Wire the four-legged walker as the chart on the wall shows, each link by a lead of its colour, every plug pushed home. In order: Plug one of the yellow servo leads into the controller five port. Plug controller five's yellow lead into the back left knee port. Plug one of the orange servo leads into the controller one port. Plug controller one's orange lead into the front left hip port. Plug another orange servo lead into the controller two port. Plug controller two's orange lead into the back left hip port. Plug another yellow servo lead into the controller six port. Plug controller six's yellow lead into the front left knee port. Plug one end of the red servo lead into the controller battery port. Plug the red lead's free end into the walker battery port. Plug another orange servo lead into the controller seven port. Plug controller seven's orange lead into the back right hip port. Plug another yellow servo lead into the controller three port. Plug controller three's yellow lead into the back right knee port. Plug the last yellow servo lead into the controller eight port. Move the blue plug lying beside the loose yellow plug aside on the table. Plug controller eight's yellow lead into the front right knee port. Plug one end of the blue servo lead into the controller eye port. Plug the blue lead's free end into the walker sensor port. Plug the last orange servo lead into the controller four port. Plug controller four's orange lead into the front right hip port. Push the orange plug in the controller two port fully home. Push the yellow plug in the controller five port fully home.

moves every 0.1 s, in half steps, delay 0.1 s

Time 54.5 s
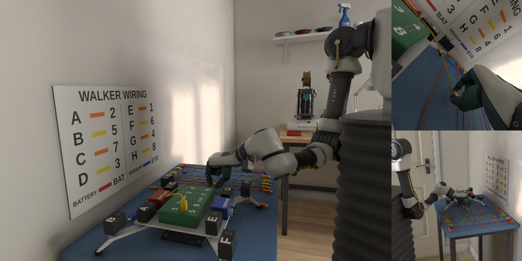C510 R510578427479592534414466538000t515536624i516555625m507545562r490542556l478542551e611552441

R501502498
hold
hold
hold
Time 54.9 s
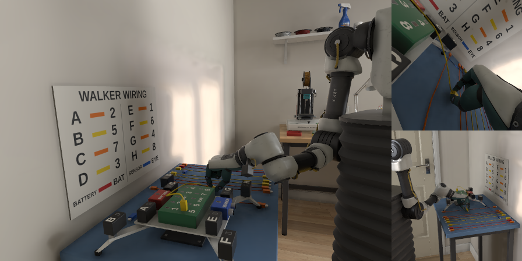C510 R510579427478591534414466537000t515536624i516555625m507545562r490542556l478542551e611552440

Rt501507498i501493498
Rt501500500i500499500
Rt500498500i500502500
Rt500496500i500504500
Rt500494500i499507500m500500502r500499502l500499501
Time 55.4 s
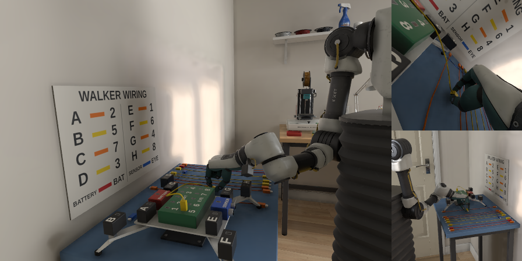C510 R510579427478591534414466537001t515534624i516556625m507545562r490542556l478542551e611552440

Ri499507500m500499507r500497503l501498505
Rt500497500m500499505r500499506l500499504
Rm500499507r500500504l501498504
Rm500500505r500499503l501499504
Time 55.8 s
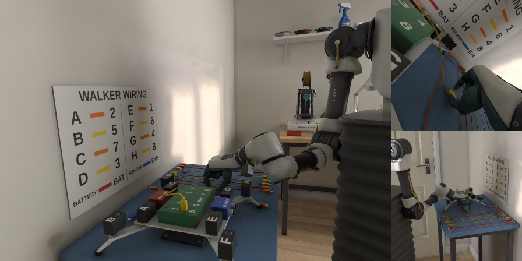C510 R510579427478591534414466537010t515529624i515564625m507544568r490540560l478540554e611552440

Rm500500505r500500502l501500504
R503490499r500500502
R503480497r500500502
R505458491r500500502l500500501
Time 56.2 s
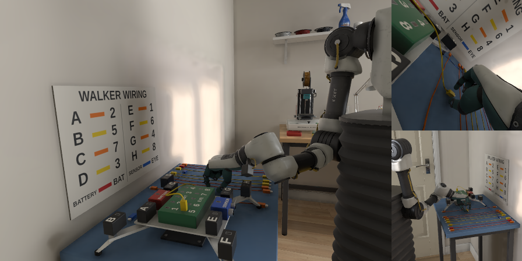C510 R510578427478591534414466537010t515529624i515565625m507543574r490540564l479539559e611552440

R507430486
R507430488
R505460493
R503488499500500500500
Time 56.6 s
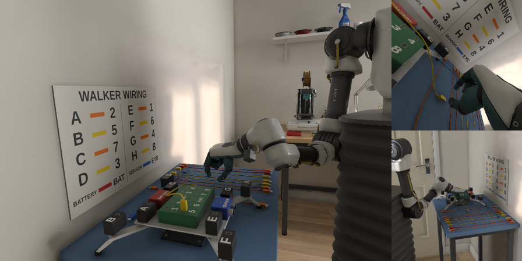C510 R511568425478592534414466537010t515529624i515565625m507543574r490540565l479539560e610552437

hold
hold
R503496499
R503498499501498498500
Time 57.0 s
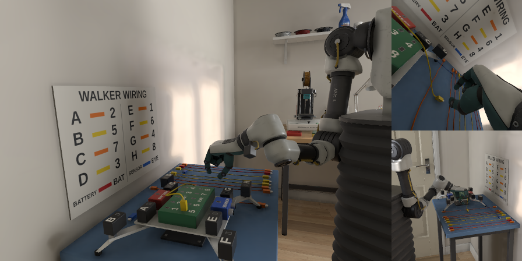C510 R511566425478592534414466537010t515529624i515565625m507543574r490540565l479539560e610552437

R506502500507492492500
R507506503516482485500
R508508501520478480500
R504508500521476478500
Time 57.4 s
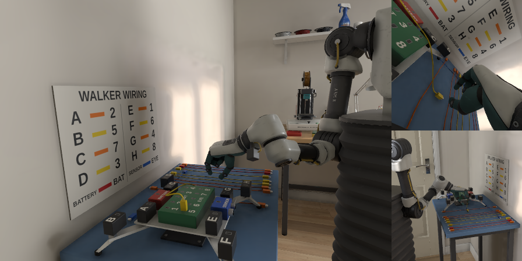C510 R512568425483590540408471526010t515529624i515564625m507543574r490540565l479539560e610552438

R503508497522476476500
R503508499522476476500
R504510500521478478500
R504510500520478480500
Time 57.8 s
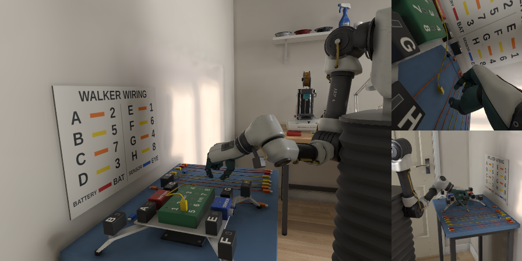C510 R513570426489586550402483509010t515529624i515565625m507543574r490540565l479539560e609551437

R503514497521476478500
R503518497519478479500
R504526500515484484500
R504530500508490490500
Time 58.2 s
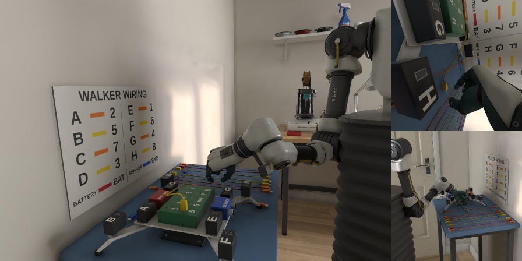C510 R513574426493579561400498491010t515529624i515565625m507543574r490540565l479539560e608551437

R504526500503496497500
R503516499
R503506499
hold
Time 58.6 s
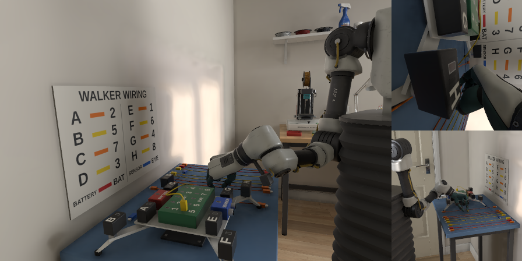C510 R514578426493578562401500489010t515529624i515564625m507543574r490540566l479539560e609551437

hold
R505500498
R510498497
R512498496
R514498497
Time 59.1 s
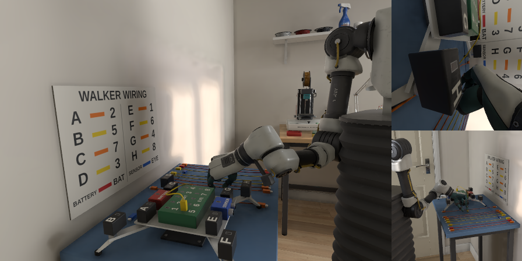C510 R515578426493578562401500489011t515529624i515565625m507543574r490540565l479539560e610552437

R514498497
R514498497
R512496496
R512494496
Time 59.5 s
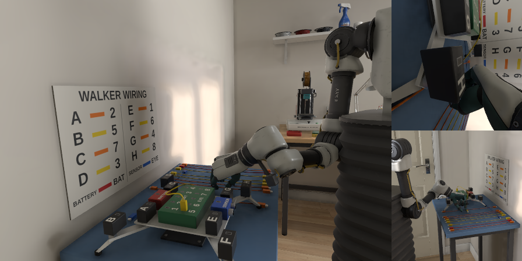C510 R517578425493578562401500489010t515529624i515565625m507543574r490540566l479539560e612552436

R508486496
R503480497
R494490493
R485508488
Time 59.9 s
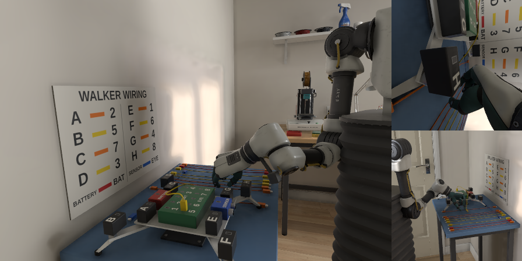C510 R518576425493579562401500489010t515529624i515565625m507543574r490540565l479539560e613552436

R482524485
R482526485
R491516490
hold
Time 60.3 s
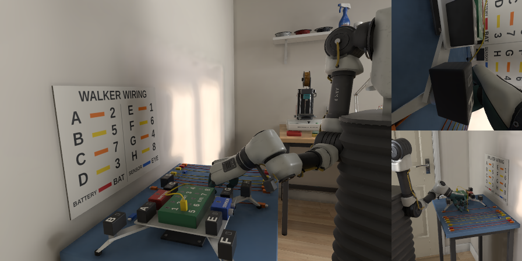C510 R514581422494578562401500489010t515529624i515565625m507543574r490540566l479539560e610551434

R503498499
hold
hold
hold
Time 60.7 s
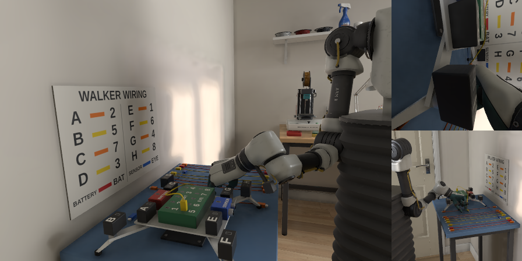C510 R514581422493578562401500489010t515529624i515565625m507543574r490540566l479539560e610551433

hold
hold
hold
hold
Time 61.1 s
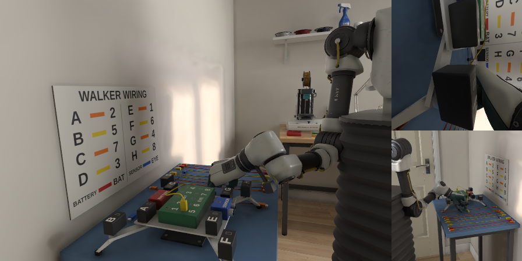C510 R514581422493578562401500489010t515529624i515565625m507543574r490540566l479539560e610551433

hold
hold
R501484498
R499468497
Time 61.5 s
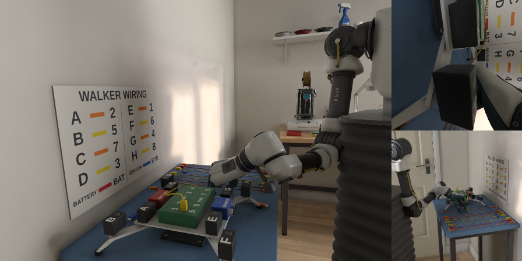C510 R514581422493578562401500489010t515529624i515565625m507543574r490540566l479539560e610551433

R495452496
R493444495
R490450492
R488466491
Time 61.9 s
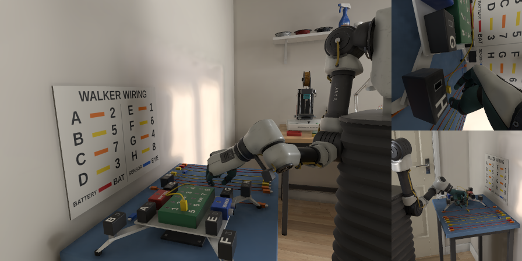C510 R513572421493579562401500489010t515529624i515565625m507543574r490540566l479539560e608551432

R491482495
hold
R503496499
hold
R503496499
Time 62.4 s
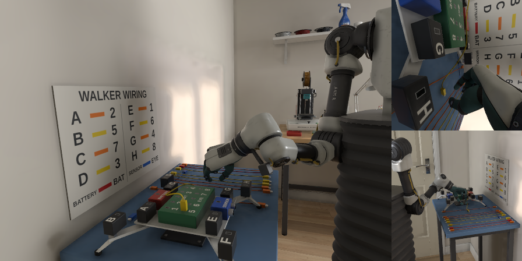C510 R511569420493578562401500489010t515529624i515565625m507543574r490540566l479539560e605550430

R499502504497504503500
R491514512491512512500
R487522517487520517500
R490524515487524518500
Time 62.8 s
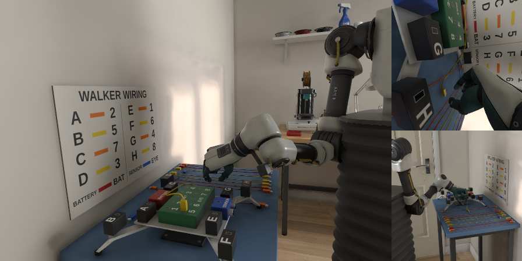C510 R510570421493580560400497493010t515529624i515565625m507543574r490540566l479539560e605550432

R493524512487522518500
R496530511491516514500
R496530509495510509500
R497526507
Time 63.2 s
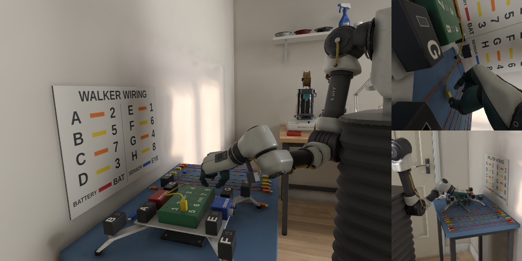C510 R508577424492584554401485508010t515529624i515565625m507543574r490540566l479539560e605550435

R500516504
hold
Rt501500501
hold
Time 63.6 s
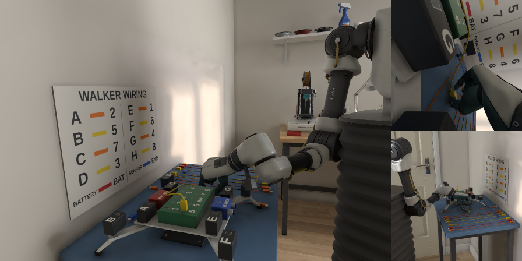C510 R508580425491584553402483510010t514529624i515565625m507543574r490540566l479539560e605551436

hold
Rt501504500i500496500
Rt501505500
Rt501505500i500496500
Rt501505500i500495500
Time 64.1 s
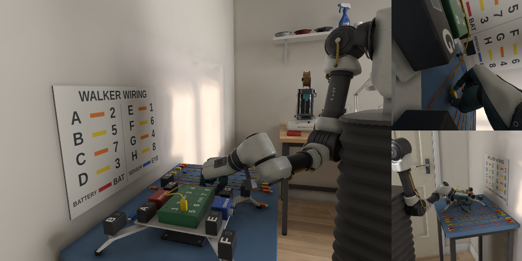C510 R508581425492584553402484510005t514532624i515562625m507543574r490540566l479539560e605551436

Rt501505500
Rt502505500i501495500
Rt501501500i500498500
Rt502507497i501493497m500500499r500500499l500500499
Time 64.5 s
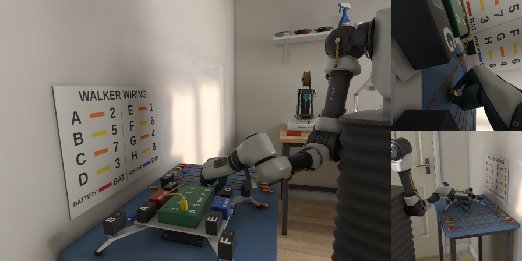C510 R508581425492584553402484510000t513536625i516558626m507543574r490540566l479539560e605551436

Rt503512495i502487495m500500497r500500497l500500497
Rt503514495
Rt502508498i501493498m500500497r500500497l501500497
Rt502506498i501495498m500500497r500500497
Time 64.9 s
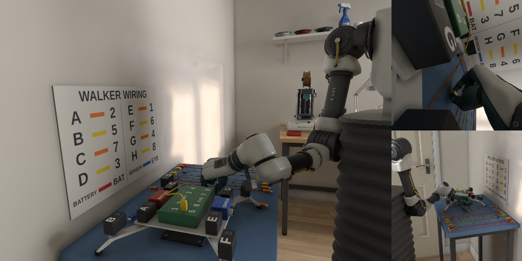C510 R508581425492584553402484510000t514537624i516556625m507544571r490540563l479539557e605551436

Ri501494498m500500497l501501498
Rm500500497r500501497l500500498
Rm500500497l500500498
hold
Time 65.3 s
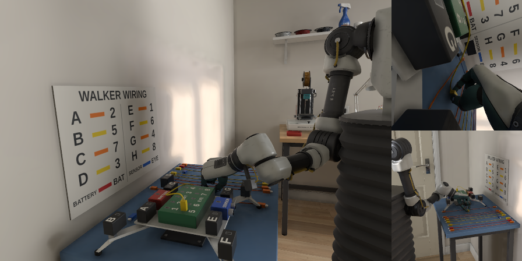C510 R508581425492584553402484510000t514537624i516557625m507544567r491540559l479540554e605551436

R503492499499500502500m500501498r499501499l500501499
R504482501497498503500
R506470507495496509500
R511462515491492518500
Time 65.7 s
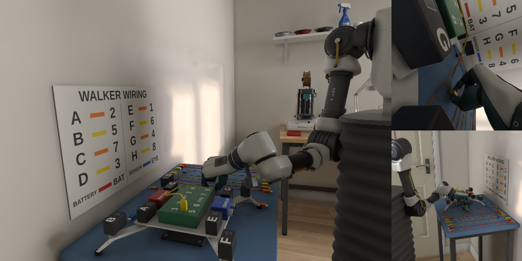C510 R508579425490585552402482510000t514537624i516557625m507545565r490541558l479541553e606551436

R515462518486490525500
R518470520484488530500t502507498i501493498m500500499r500501499l500501499
R517478517482486532500t502506498i501494498
R517488517482486530500t502507498i501493498
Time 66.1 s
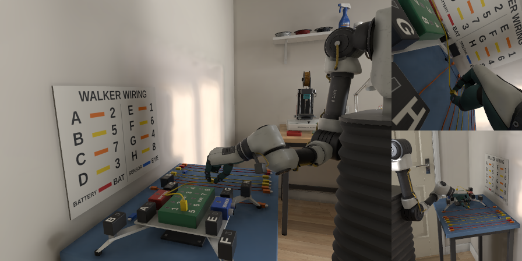C510 R510573429468586540407464504000t514537624i516557625m507545564r490542557l478542552e616552449

R515492516484486530500
R515500516484486532500t501509497i501492497r500501499
R515508516484486532500t501507498i501494498
R514520514482486530500t501509497i501492497m500500499l500500499
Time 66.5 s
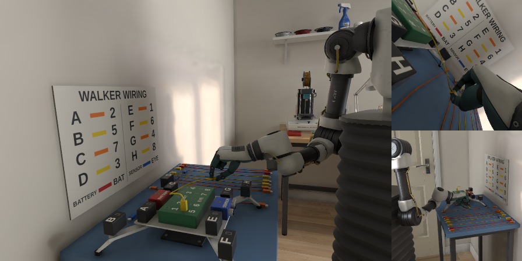C510 R512572432447580527417445501000t514537624i516556625m507545564r490543557l478542552e625550464

R512528509487488523500t502511497i502491497
R507530503491492514500t502512496i502489496
R503520499t502510497i501491497
Rt502506499i501494498
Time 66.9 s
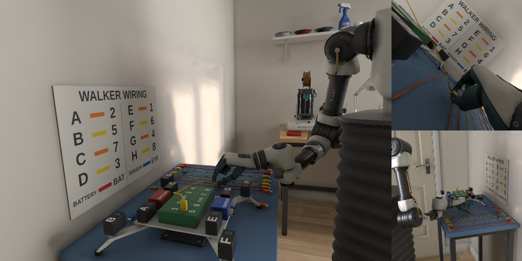C510 R514577433437576518423436501000t514537624i516556625m507545563r490543556l478542551e627548471

Ri501494498
hold
Rt501507498m500500501r500500501l501500501
hold
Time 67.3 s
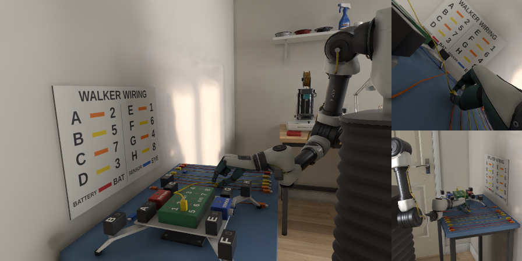C510 R514578433437576518423436501000t514537624i516556625m507545563r490543556l478542551e627548471

hold
R499498497
R496498499
hold
hold
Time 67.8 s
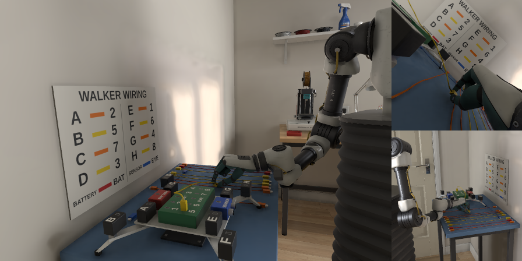C510 R513578433437576518423436501000t514537624i516557625m507545564r490543557l478542552e626548471

hold
Rt501505498i500496498
Rt500502500i500498500
Rt500499500i500501500
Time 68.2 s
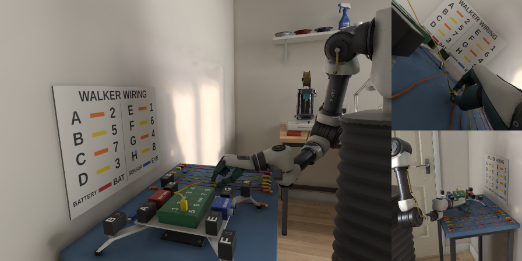C510 R513578433437576518423436501000t514537624i516557625m507545564r490543557l478542552e626548471

Rt500497500i500503500
Rt500495500i500505500
Rt501493500i499507500m500500502r500500502l500499502
Ri499505500m500497505r500497504l501497503
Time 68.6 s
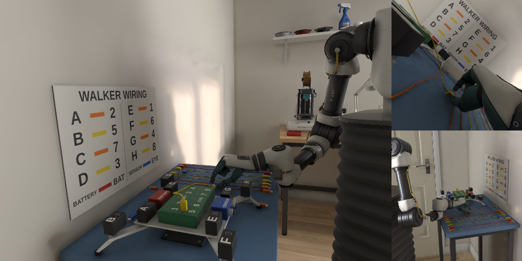C510 R513578433437576518423436501005t514533624i516561625m507545564r490543557l478542552e626548471

Rt501497500i499502500m499499504r500499504l500499503
Rl500500502
Rm500500502r500500502l500500502
R501496498m500500502r500500502
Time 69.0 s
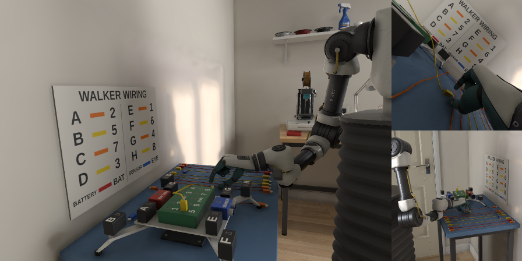C510 R513578433437576518423436501011t515529624i515565626m506543569r490542562l478540556e626548471

R505486498m500500502r500500502l500500502
R510472495m500500502r500500502
R517446494m500500502l500500502
R522428493m500500502r500499502
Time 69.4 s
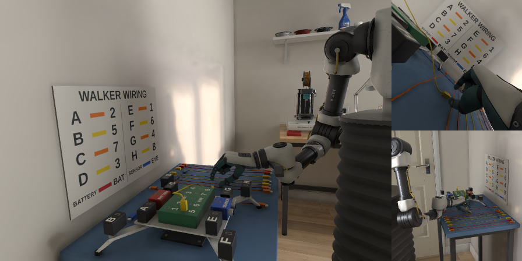C510 R514575433437576518423436501010t515528625i515565626m507543571r490541564l478540558e627548472

R517444494m500500502
R508476496l501500501
Rm500501502
hold
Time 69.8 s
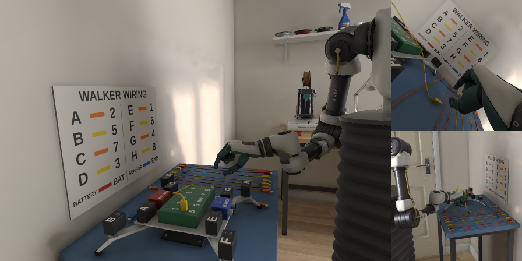C510 R517566432437576518423436501010t515528625i515565626m507543574r490540566l479539560e630548471

hold
R489500500
R481502506503500497500
R482502504507502488500
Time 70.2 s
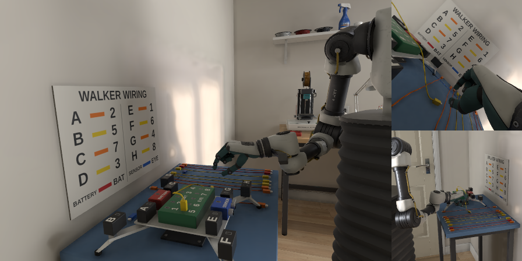C510 R516566433437576518423436500011t515528625i515565626m507544575r490540566l479539560e629548472

R489500500510502480500
R496498494512502474500
R498500495512500473500
R496500494513502471500
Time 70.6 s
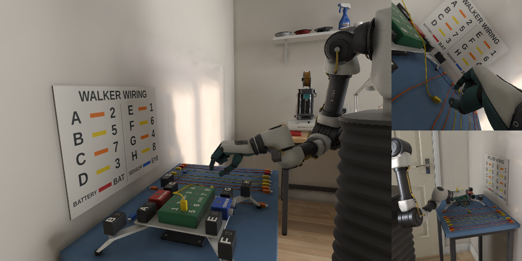C510 R514567433449582524415448497011t515528625i515565626m507544575r490540566l479539560e625549469

R495500496516502468500
R496498494517502466500
R496500494516500463500
R496500494516502463500
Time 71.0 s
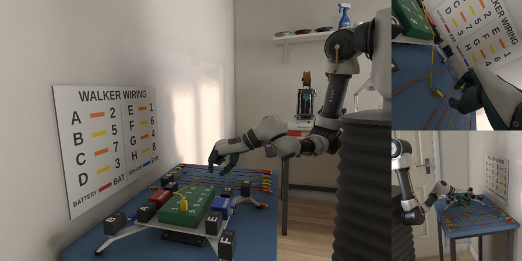C510 R514568433468589533405468494011t515528625i515565626m507544575r490540566l479539560e619551461

R496500494516502463500
R496504492515502465500
R496506492514502469500
R498514493510502480500
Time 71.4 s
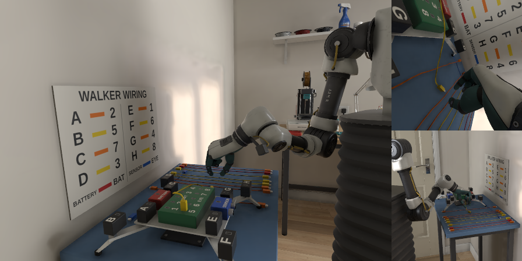C510 R513570432491590543400494493011t515528625i515565626m507544575r490540566l479539560e608551453

R500518494
R501514496
hold
hold
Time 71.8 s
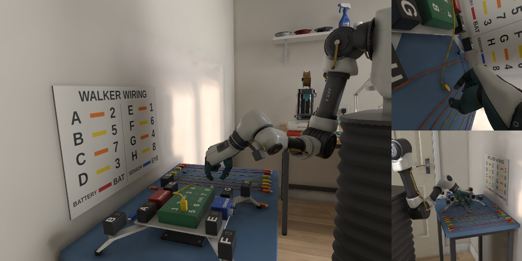C510 R513573432497589545400500493011t515528625i515565626m507544575r490540566l479539560e606551449

hold
R502508501500498500500
R502518501
R504522501
R503516499
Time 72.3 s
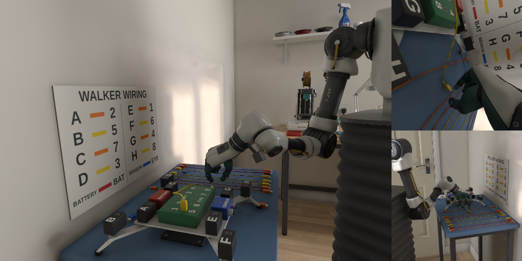C510 R513575432497589545400500492011t515528625i515565626m507544575r490540566l479539560e606551449

R501512498
R501506498
hold
R503500499
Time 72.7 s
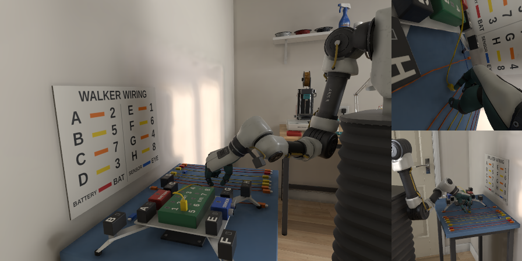C510 R513578432496589545400500492011t515528625i515564625m507544575r490540566l479539560e607551450

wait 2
R506500500
R509498499
R513498500
R513498500
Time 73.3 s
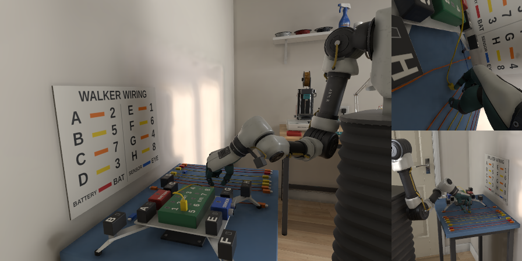C510 R514578432496589545400500492011t515528625i515565626m507544575r490540566l479539560e608551450

R513498500
R511498500
hold
hold
